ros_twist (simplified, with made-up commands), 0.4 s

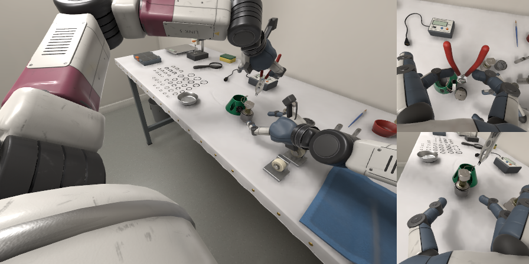R 651 289 58, 29 89 -35, 95 -23 20, 64, tips 0 -42 145, 23 103 129, 0 40 147, -23 103 129. L 727 367 170, 74 10 -67, 11 -99 -3, 31, tips 0 26 129, 23 -94 137, 0 -23 131, -23 -89 139. Camera 228 67 385, 45 60 -66, 80 -60 0

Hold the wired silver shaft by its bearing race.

right_twist: {linear: {x: 0.025, y: 0.091, z: -0.060}, angular: {x: 0.00, y: 0.00, z: 0.00}}
right_gripper: {position: 0.064}
right_thumb: {thumb_x: 0.000, thumb_y: 0.000, thumb_z: 0.000}
right_index: {index_x: 0.000, index_y: 0.000, index_z: 0.000}
right_middle: {middle_x: 0.000, middle_y: 0.000, middle_z: 0.000}
right_ring: {ring_x: 0.000, ring_y: 0.000, ring_z: 0.000}
left_twist: {linear: {x: 0.000, y: 0.000, z: 0.000}, angular: {x: 0.00, y: 0.00, z: 0.00}}
left_gripper: {position: 0.017}
left_thumb: {thumb_x: 0.000, thumb_y: 0.000, thumb_z: 0.000}
left_index: {index_x: 0.000, index_y: 0.000, index_z: 0.000}
left_middle: {middle_x: 0.000, middle_y: 0.000, middle_z: 0.000}
left_ring: {ring_x: 0.000, ring_y: 0.000, ring_z: 0.000}
